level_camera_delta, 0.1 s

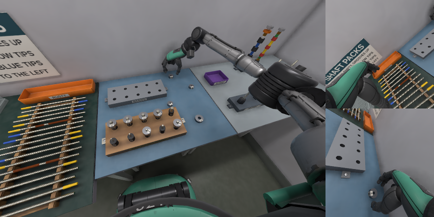R 65 380 541, 2 100 6, -95 0 30, 52, tips 15 13 125, 24 80 126, 6 80 126, -10 41 66, -21 39 59. L -438 174 167, 0 100 0, 18 0 -98, 96, tips 15 12 123, 21 -106 124, 4 -106 125, -13 -107 122, -28 -104 102. Camera 420, 3 81 59, 100 -4 0

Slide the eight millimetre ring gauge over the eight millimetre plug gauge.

R499510500500500500501t500499500i500500500m500500500r500500500l500500500 L500500500
